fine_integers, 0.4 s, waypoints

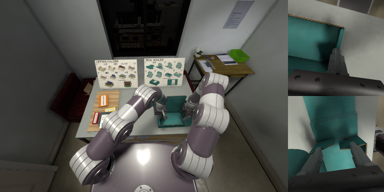R 405 -356 73, 0 0 -100, -100 -2 0, 70. L 394 -142 79, -9 -2 -100, -4 100 -2, 0. Base. Camera 13 -2 872, 61 -2 -79, -4 -100 0
40548,-35589,7334,22384,-22001,45,7046,39381,-14186,7889,653,-30473,275,0,0,0,0

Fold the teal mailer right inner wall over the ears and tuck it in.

40358,-36728,9788,19176,-24604,25,7018,39421,-14242,7028,637,-30394,274,27,4,-4,-2
